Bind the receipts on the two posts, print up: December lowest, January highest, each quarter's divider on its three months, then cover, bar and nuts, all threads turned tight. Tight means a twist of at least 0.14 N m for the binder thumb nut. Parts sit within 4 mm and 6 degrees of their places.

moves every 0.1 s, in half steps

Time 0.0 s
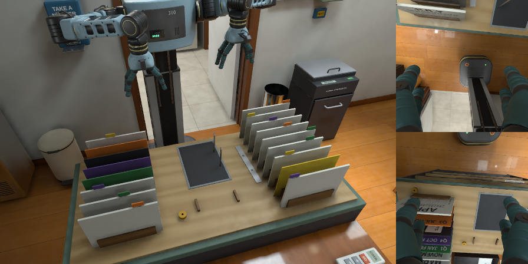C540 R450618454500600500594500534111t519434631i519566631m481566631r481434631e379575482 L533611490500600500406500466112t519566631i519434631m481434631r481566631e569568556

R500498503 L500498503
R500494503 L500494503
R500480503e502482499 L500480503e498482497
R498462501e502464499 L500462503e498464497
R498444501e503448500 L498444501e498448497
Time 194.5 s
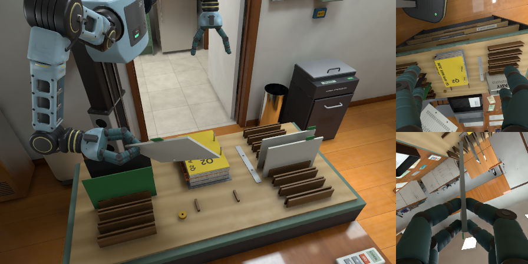C540 R456620377598519501508451587000t518494629i519509630m481509630r481494630e422538398 L509598485501597477600500506112t519566631i519434631m481434631r481566631e498540574

R543512580535520473500
R544518584535520473500
R540522590535520473500
R539528592534520475500
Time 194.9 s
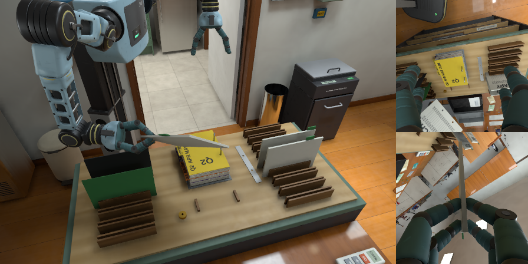C540 R463623391600505491509434574000t518495629i519509630m481509630r481494630e417543396 L509598485501597477600500506112t519566631i519434631m481434631r481566631e498540574

R539532598535520477500
R538536604536520479500
R536540607536520479500
R536544612538522480500
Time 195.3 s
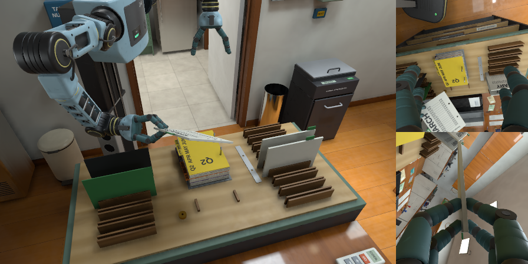C540 R469628405598496481509420560000t518495629i519509630m481509630r481495630e411558391 L509598485501597477600500506112t519566631i519434631m481434631r481566631e498540574

R536548612539522482500
R536552615539522486500t500526483m500457462
R536556615539522489500
R535558613540524491500
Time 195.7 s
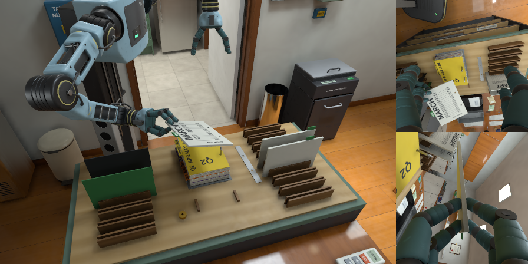C540 R476638425593494464508407536000t519495629i519509630m481509630r481495630e405585393 L509598485501597477600500506112t519566631i519434631m481434631r481566631e498540574

R535558610540524494500
R534556601536522496500
R529552588532518497500
R519548560522512499500
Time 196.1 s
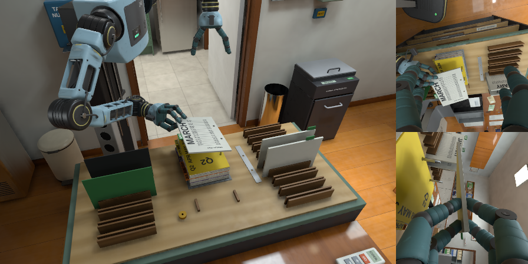C540 R481647441587500451509402515000t519495629i519510630m481509631r481495630e403611405 L509598485501597477600500506112t519566631i519434631m481434631r481566631e498540574

R510544535513506501500
R502530513
R499516506
hold
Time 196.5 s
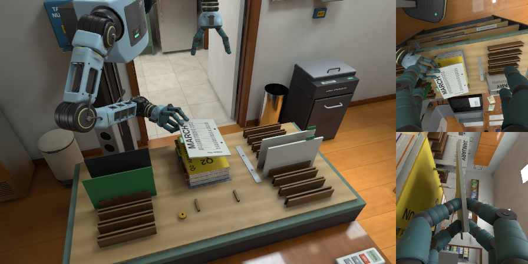C540 R482652443586503450509401511000t519495629i519510630m481510631r481495630e403617410 L509598485501597477600500506112t519566631i519434631m481434631r481566631e498540574

hold
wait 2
R498502501499500498500
R497508500500500497500
R497512502
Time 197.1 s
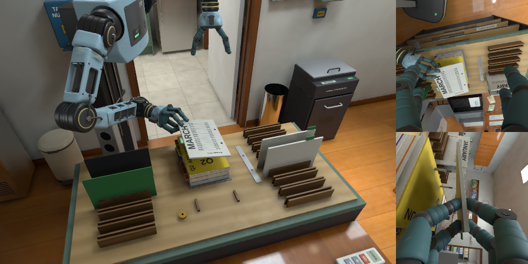C540 R482653443587503450509401511000t519495629i519510630m481510631r481495630e403617410 L509598485501597477600500506112t519566631i519434631m481434631r481566631e498540574

R497512502t500525484i500458464m500457461r500539464
R498510504
R498508501
R498510501
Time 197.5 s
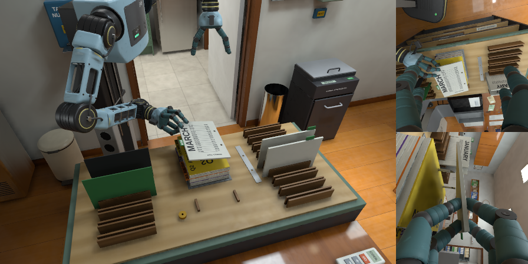C540 R482655443587502450509401510000t519495629i519509630m481509630r481495630e403618411 L509598485501597477600500506112t519566631i519434631m481434631r481566631e498540574

R498512501
R497516502
R497516502
R498512504
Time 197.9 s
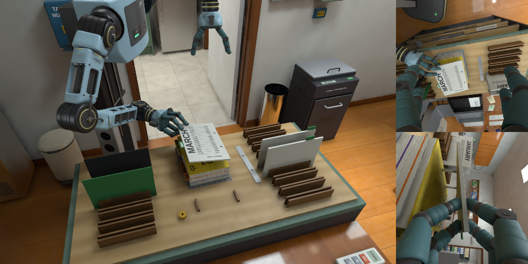C540 R482657443587502450509401510000t519495629i519509630m481509630r481495630e403619412 L509598485501597477600500506112t519566631i519434631m481434631r481566631e498540574

R498506504
hold
hold
Rt500519489i500465475m500464473r500532475
Rt500507497i500487494m500486493r500512494
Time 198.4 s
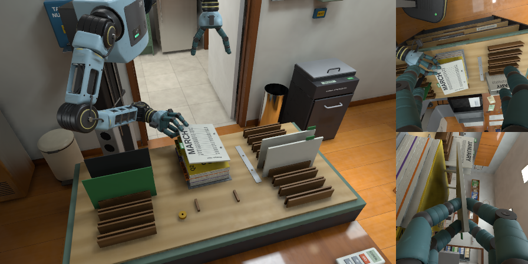C540 R482658443587502450509401510000t519494629i519510630m481509630r481494630e403619412 L509598485501597477600500506112t519566631i519434631m481434631r481566631e498540574

Rt500499500i500501500m500501500r500499500
Rt500497500i500503500m500503500r500497500
Rt500495500i500505500m500505500r500496500
Rt500492501i500506500m500506500r500491500
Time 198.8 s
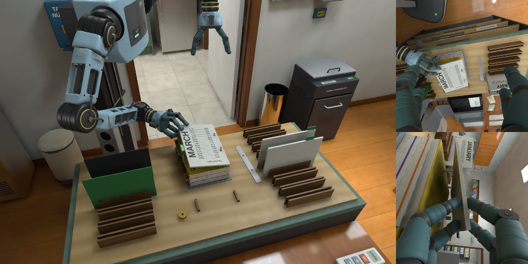C540 R482658443587502450509401510004t519492630i519513631m481512631r481491631e403619412 L509598485501597477600500506112t519566631i519434631m481434631r481566631e498540574

Rt500493501i500506500m500504500r500492499
Rt500495501i500502500r500492499
hold
R498498501r500497500
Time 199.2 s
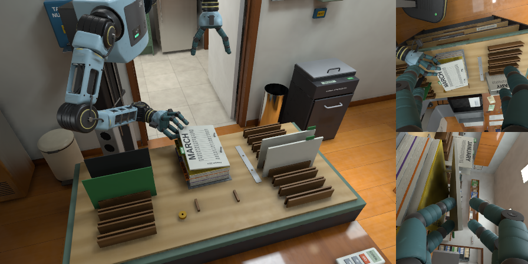C540 R482658443587502450509401511017t519484631i519518631m481516631r481481630e403619412 L509598485501597477600500506112t519566631i519434631m481434631r481566631e498540574

R498496501t500501500m500499500
R498494501t500505498i500493498m500493497r500507498
R495494504t500509497i500487496m500486495r500515496
R480496510t500511496i500484494m500484493r500518494
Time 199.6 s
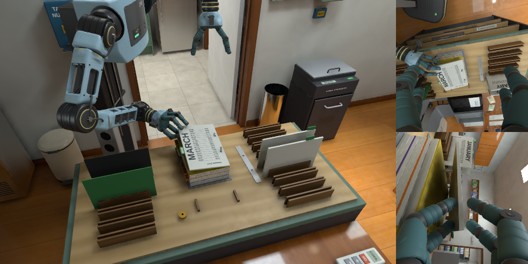C540 R482658443587502450509401511008t519488630i519512629m481511629r481484629e403619412 L509598485501597477600500506112t519566631i519434631m481434631r481566631e498540574

R460498516t500506497i500491496m500491496r500511496
R442498525t500503500i500496499m500497500r500505499
R435496532t500501500i500499500m500500501r500502500
R457488546495496504500t500499501i500502501m500503502r500499501
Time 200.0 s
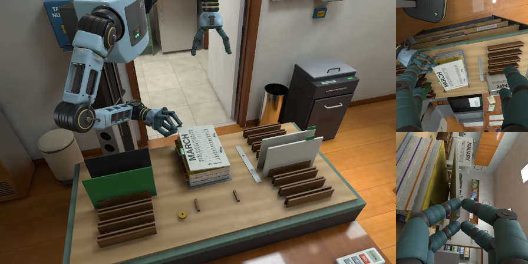C540 R474658446587502450509401510000t519492629i519507628m481505628r481491628e400619413 L509598485501597477600500506112t519566631i519434631m481434631r481566631e498540574

R493478559489492508500t500492502i500510503m500511503r500493503
R537468572479486515500i500509503m500510503
R568460577471482518500
R587458566469476522500t500497501e541518510
